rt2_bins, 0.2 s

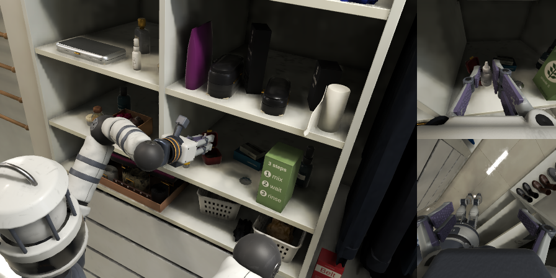R 344 -220 1155, 0 0 -100, 0 -100 0, 120. L 409 267 1273, 75 60 -28, 63 -78 1, 24. Camera 151 -506 1786, 28 80 -53, 95 -29 8

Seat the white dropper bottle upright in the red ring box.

0 128 128 128 128 128 128 0 134 130 112 127 130 156 210
